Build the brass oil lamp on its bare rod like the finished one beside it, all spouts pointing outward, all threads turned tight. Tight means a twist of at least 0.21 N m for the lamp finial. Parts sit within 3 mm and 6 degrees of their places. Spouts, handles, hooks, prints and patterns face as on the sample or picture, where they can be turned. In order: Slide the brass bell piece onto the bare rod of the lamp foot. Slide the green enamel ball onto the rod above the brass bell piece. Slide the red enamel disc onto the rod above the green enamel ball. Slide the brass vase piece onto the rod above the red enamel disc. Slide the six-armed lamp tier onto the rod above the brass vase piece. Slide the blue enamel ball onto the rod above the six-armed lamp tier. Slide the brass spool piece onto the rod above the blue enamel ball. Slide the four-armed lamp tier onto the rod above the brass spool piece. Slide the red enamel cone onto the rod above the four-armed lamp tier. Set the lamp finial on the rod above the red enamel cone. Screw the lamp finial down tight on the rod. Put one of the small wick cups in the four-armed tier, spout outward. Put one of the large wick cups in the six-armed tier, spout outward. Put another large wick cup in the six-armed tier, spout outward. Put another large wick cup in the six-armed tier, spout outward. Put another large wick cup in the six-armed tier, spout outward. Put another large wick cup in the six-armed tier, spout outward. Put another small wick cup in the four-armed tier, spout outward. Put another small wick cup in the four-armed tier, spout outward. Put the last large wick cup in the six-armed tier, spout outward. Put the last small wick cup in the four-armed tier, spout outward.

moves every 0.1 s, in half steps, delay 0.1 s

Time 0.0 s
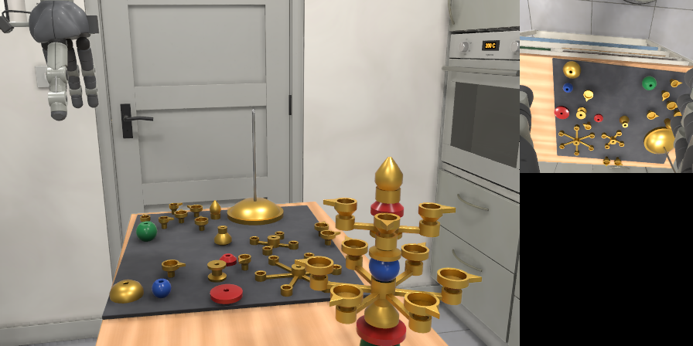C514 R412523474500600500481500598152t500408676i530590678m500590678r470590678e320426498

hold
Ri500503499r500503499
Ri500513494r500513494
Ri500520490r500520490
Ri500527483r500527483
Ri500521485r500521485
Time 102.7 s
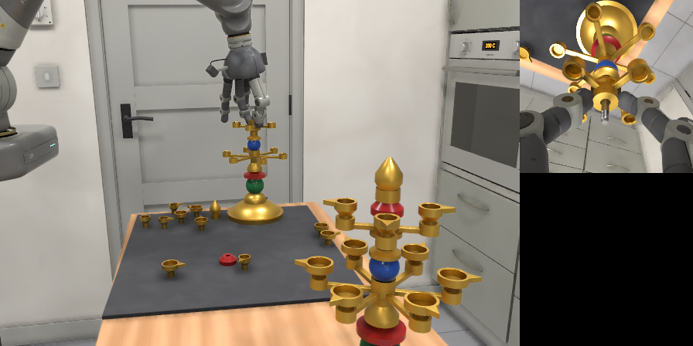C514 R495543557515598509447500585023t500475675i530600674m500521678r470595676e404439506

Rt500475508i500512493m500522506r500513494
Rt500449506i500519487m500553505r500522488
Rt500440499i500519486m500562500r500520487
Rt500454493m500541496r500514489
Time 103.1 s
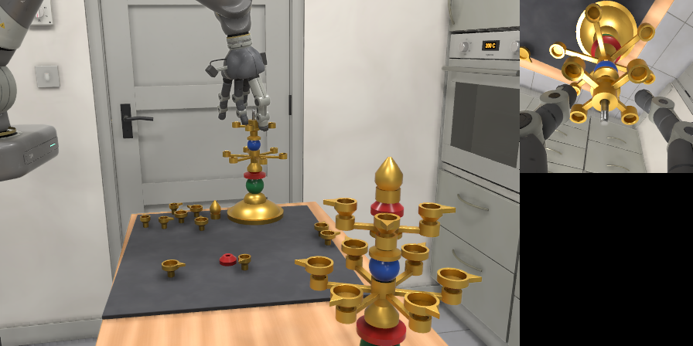C514 R495543557515598509447500585110t500433683i530617663m500567684r470616664e403439506

Ri500508494m500524494r500509492
Rt500491496m500511496r500510491
Rt500495498
R499498497r500505496
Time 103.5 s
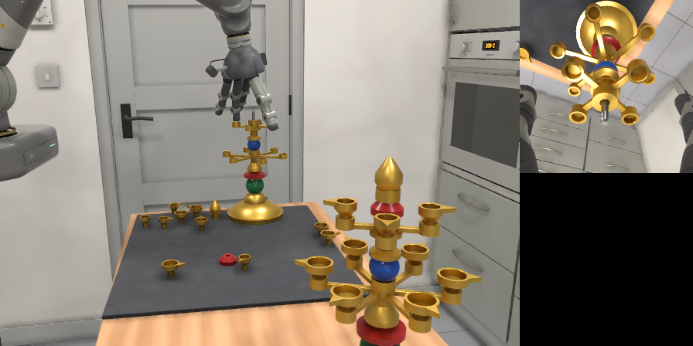C514 R494543557515598509447500585152t500410677i530624658m500589678r470622660e403439506

R488486491t500497499r500504496
R474474484t500503500m500496500r500502498
R455464471500502500500t500511500m500488500
R444464462t500511500m500488500
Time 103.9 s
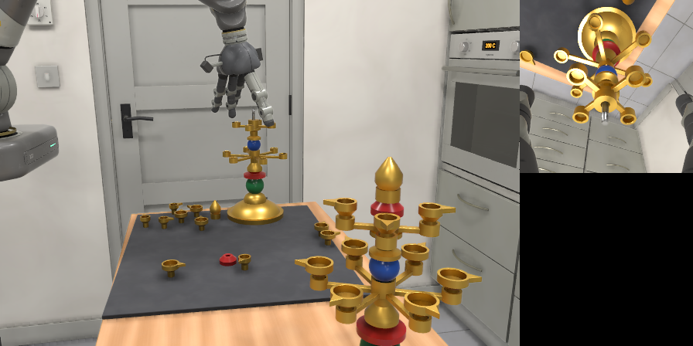C514 R489538553515598509448500585148t500413677i530623659m500584679r470625657e396434505

R448488455499506502500t500510499m500489499
R460516451498512506500t500508499m500489499
R475536451498512506500t500507499m500489500
R482546451498510506500t500506499m500487500
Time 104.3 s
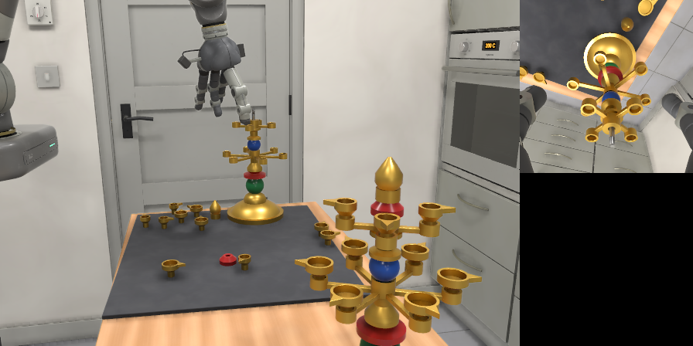C514 R480540543514599507453500588121t500424676i530623659m500569678r470625657e387430504

R484548451499510504500t500507500m500487501
R485550454497510503500t500508500m500488500
R485550454497510503500t500509500m500488500
R484550451499512504500t500509500m500488498
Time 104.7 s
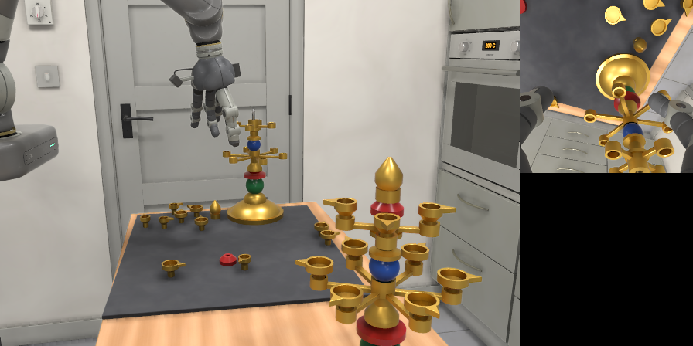C514 R476551532511599505460500592098t500432676i530623659m500554678r470625657e388431502

R482548449499512502500t500509500m500488493
R482544449499512502500t500510500m500488487
R482542451499514504500t500510500m500488485
R485542448499516504500t500510500m500489489
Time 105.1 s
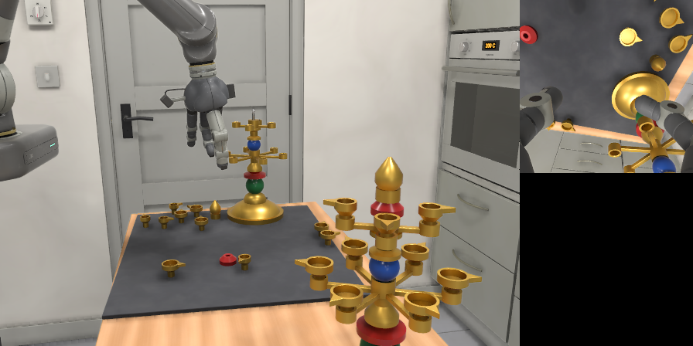C514 R473560523510599504468499595074t500442676i530623659m500539668r470625657e389432499

R486542444499516504500t500510498m500497495
R489542443499516504500t500512491m500498499
R495542445499516504500t500512487m500497500
R498542446499518502500t500511485
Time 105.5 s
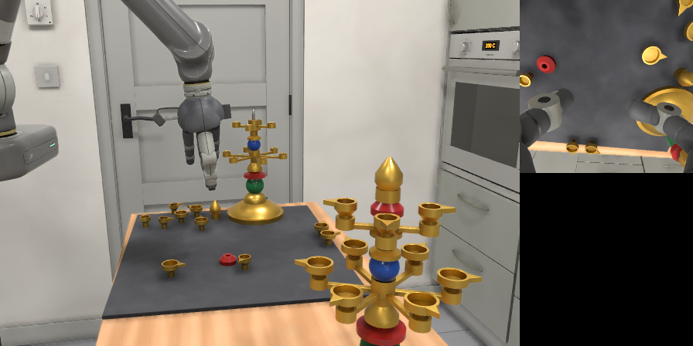C514 R470571509507600502482499598050t500458669i530623659m500531661r470625657e394435494

R507542445499520502500t500511489
R513542447499520504500t500507497m500497499
R520544450499518504500t500501503i500499501m500491496r500496504
R524544451499518504500t500497501i500502498m500500499r500499500
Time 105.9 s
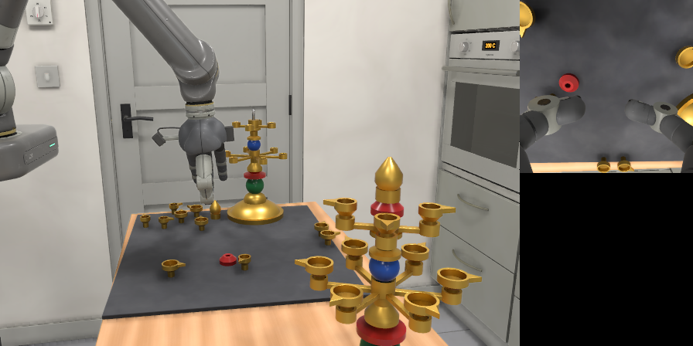C514 R472579498505600501495499600037t500467659i530623659m500528660r470625657e399439490

R528544453499520502500t500499498i500502498m500503501r500500499
R528546457499520502500t500501497r500502498
R529550462499520502500m500502501
R529552468499522502500t500503499i500503497
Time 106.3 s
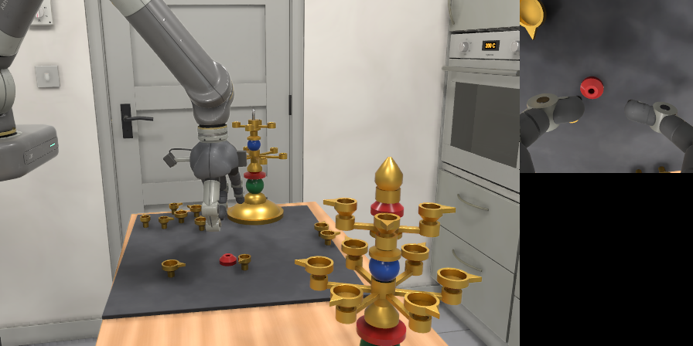C514 R479591487502600500513500599039t500467658i530622659m500528660r470625656e410449485

R521546478499518502500
R511534487499514502500t500502500
R504518495500508500500
hold
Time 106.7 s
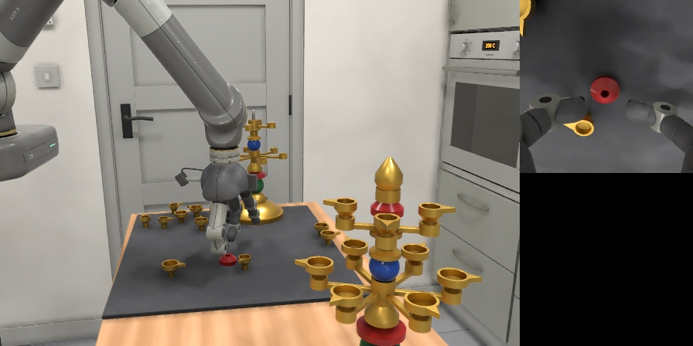C514 R482599484500600500524500597036t500469657i530622659m500528660r470625657e416456483

hold
hold
R500514500
R500526500
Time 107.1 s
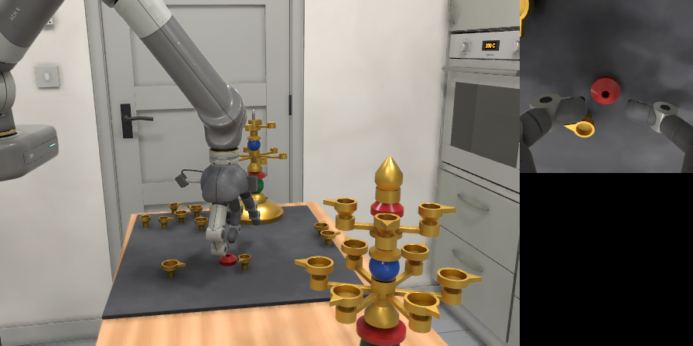C514 R482600484500600500524500597036t500469657i530622659m500528660r470625657e417456483

R500528500
R500522500
R499518502
R500514500
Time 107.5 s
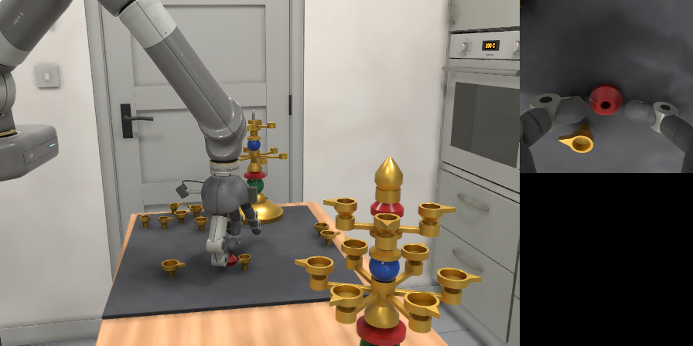C514 R482605484500600500524500597036t500469657i530622659m500528660r470625657e419459483

hold
hold
Rt500504500i500503497m500496500
Rm500495500
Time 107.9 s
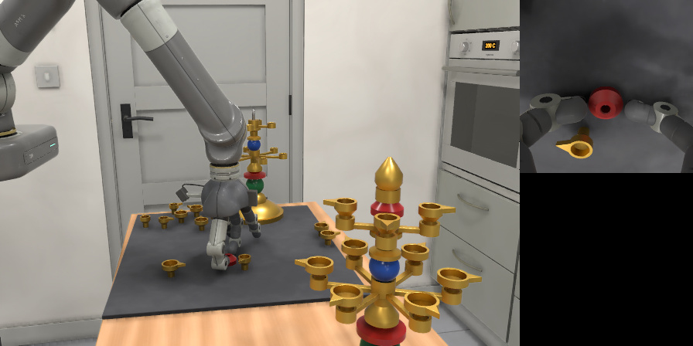C514 R482606484500600500524500597035t500470658i530622659m500528660r470625657e420460483

Rt500504500m500495500
Rt500503500i500503497m500495500
Rt500499500m500495500
Rt500500499i500502498m500496498r500499501
Rt500504497i500499501m500493496r500493506
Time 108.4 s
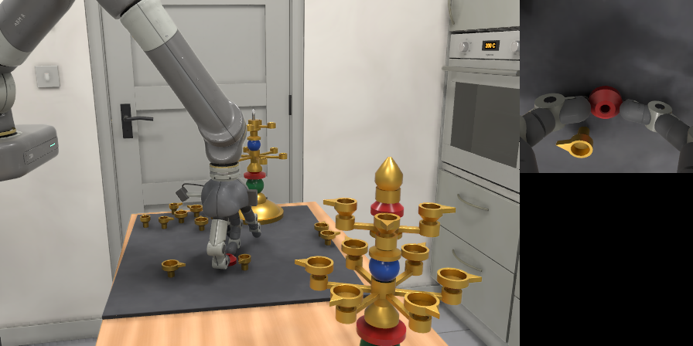C514 R482606484500600500524500597028t500472658i530621660m500522660r470625657e419460483

Rt500507497i500495504m500491495
Ri500493506r500492506
Rt500509497i500492506m500489495r500492506
Ri500493505r500492506
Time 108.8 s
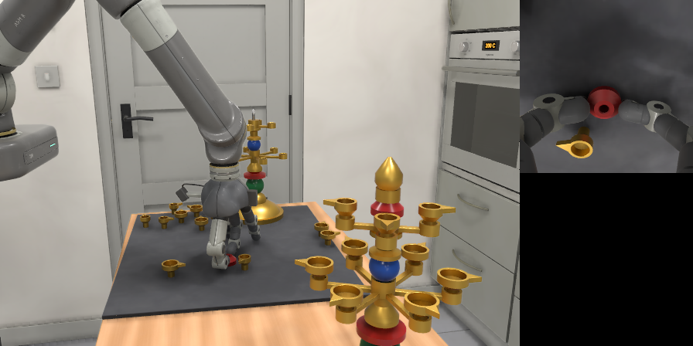C514 R482606484500600500524500597027t500472658i530615665m500522660r470617663e419460483

Ri500495503r500492505
R500500500m500488495r500492505
Ri500498502r500492505
R501500498r500492505
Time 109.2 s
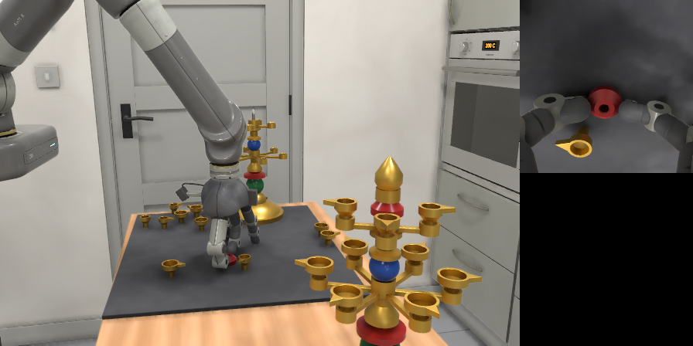C514 R482606484501600501524499597027t500472658i530608670m500523660r470608669e419460482

R499498497r500492505
R498494499
R500490500i500497501r500492504
R500488500
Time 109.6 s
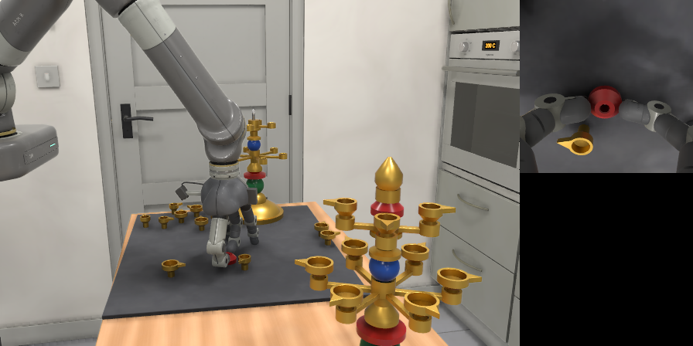C514 R482605484501600501524499597027t500472658i530608670m500523660r470603673e418459482

R500492500i500496502
Ri500493504r500496502
hold
hold
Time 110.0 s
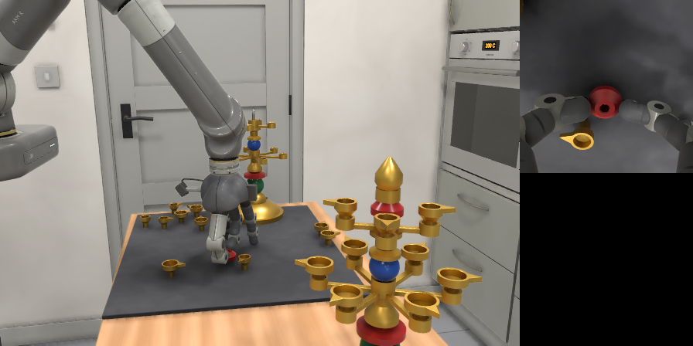C514 R482603484500600500524500597027t500472658i530602673m500523660r470596676e418458483

R500478500
R501456503500498500500
R500428506500496500500
R501408509
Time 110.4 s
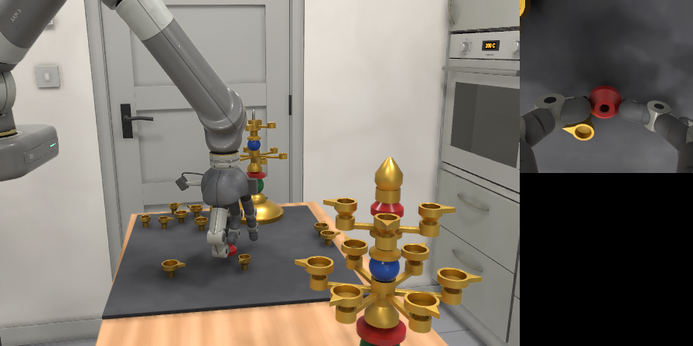C514 R482599484501600500523500597027t500472658i530599675m500523660r470595676e416456483

R503398514500496500500
R505396521499494502500
R504396529499492502500
R508398537500492500500
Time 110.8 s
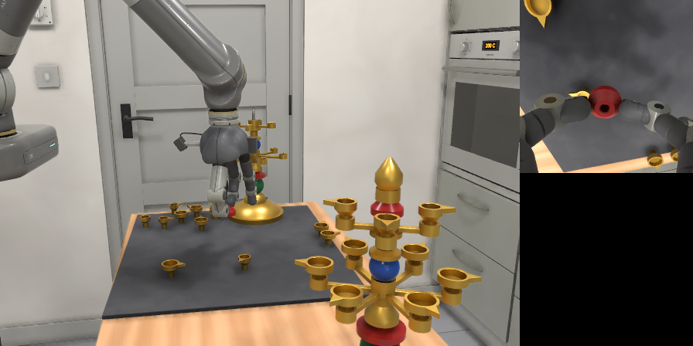C514 R482577487501600500519500598027t500472658i530599675m500523660r470595677e406445487

R508404543502492501500
R510408548501490503500
R514412556499488502500
R515416565499488502500
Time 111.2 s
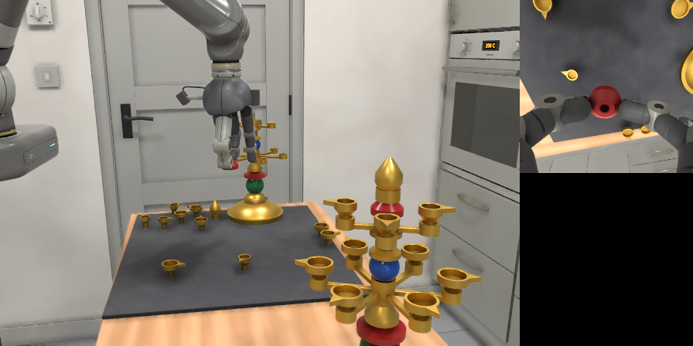C514 R484553498501600500511500599027t500472658i530599675m500523660r470595677e397436495

R513420569500486500500
R514426573500482500500
R516432578500478500500
R520440586500474500500
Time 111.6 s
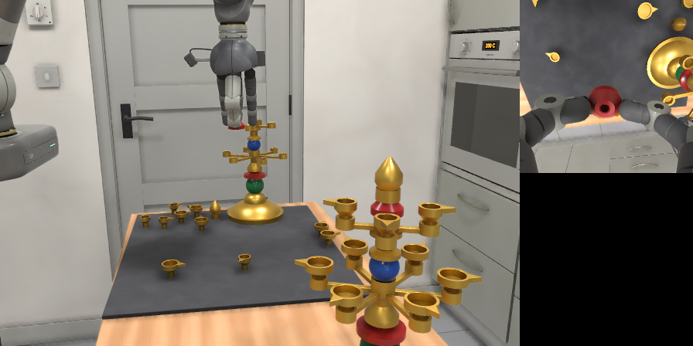C514 R487536514501600500499500600027t500472658i530599675m500523660r470595677e395434501

R519454592501470503500e522510516
R520466597501468503500e530516517
R519480599500472500500e533518525
R515494604500474500500
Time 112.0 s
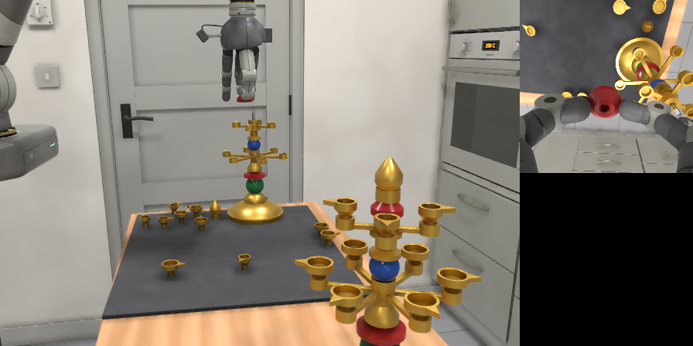C514 R492526534500600500476500597027t500472658i530599675m500523660r470595677e401437506

R514508601500474500500
R512520590501478498500
R508530558501484498500
R502530529501488498500
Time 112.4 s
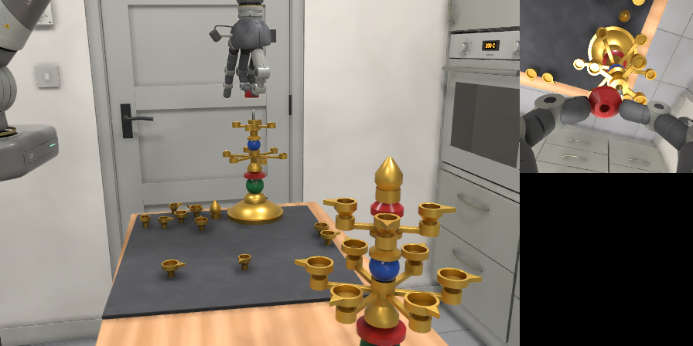C514 R495529555500600500459500591027t500472658i530599675m500523660r470595677e408442512

R501518509
hold
hold
hold
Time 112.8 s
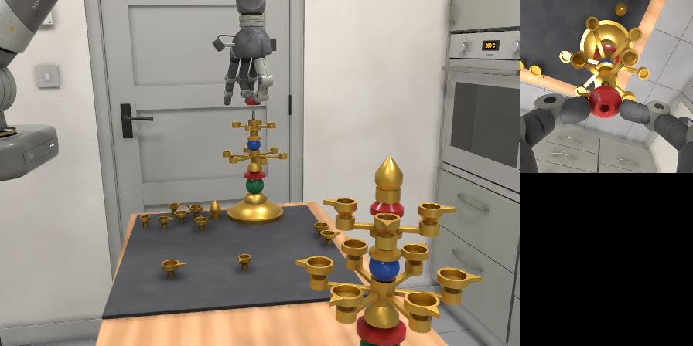C514 R495532557501600500456500590027t500472658i530599675m500523660r470595677e409443513

hold
R498508499
R498518499
R500520500
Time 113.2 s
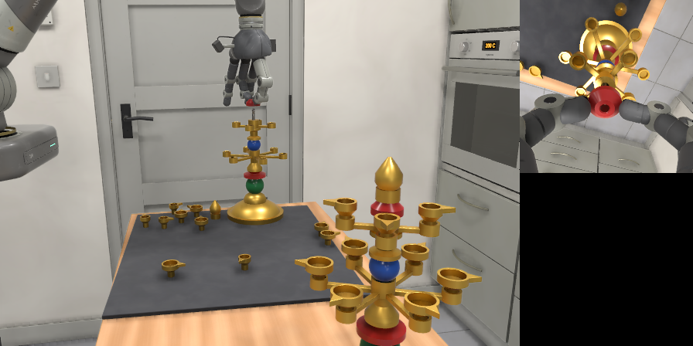C514 R495534557501600500456500590027t500472658i530599675m500523660r470595677e409443512

R500516500
R500516500
R500516500
R500516500
